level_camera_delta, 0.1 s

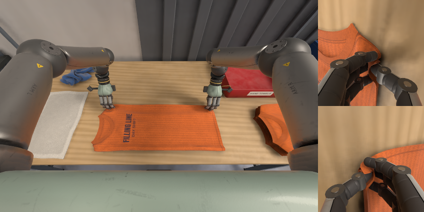R 303 654 408, 0 90 -44, 1 -44 -90, 0, tips 0 -7 145, 23 -2 144, 0 11 148, -23 0 144. L -295 654 416, 0 90 -44, 0 44 90, 0, tips 0 8 145, 23 1 144, 0 -10 148, -23 -1 145. Base. Head 0 57. Camera 1481, 0 84 54, 100 0 0

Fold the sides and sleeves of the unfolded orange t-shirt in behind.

R499499500501500500499t500506496i500506501m500494497r500505501 L500500500500500500499t500494496i500494501m500505497r500497500 B500500500
